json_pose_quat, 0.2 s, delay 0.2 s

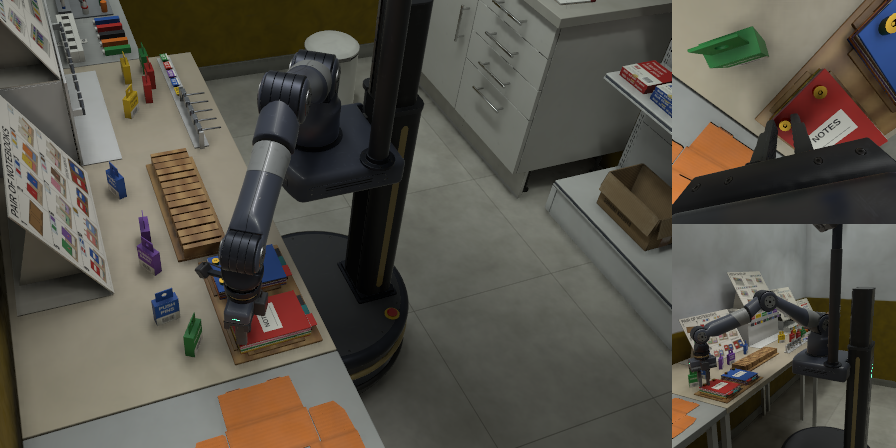R 408 551 45, 0 0 -100, -50 -87 0, 22. Base. Camera 652 1420 1182, -32 -66 -68, -92 38 7
{"arm": {"position": [0.408, 0.551, 0.045], "rotation": [0.001, -0.966, 0.259, -0.001], "gripper": 0.022}, "base": [0.000, 0.000, 0.000]}

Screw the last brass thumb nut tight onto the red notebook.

{"arm": {"position": [0.407, 0.550, 0.043], "rotation": [-0.002, -0.975, -0.221, 0.000]}}
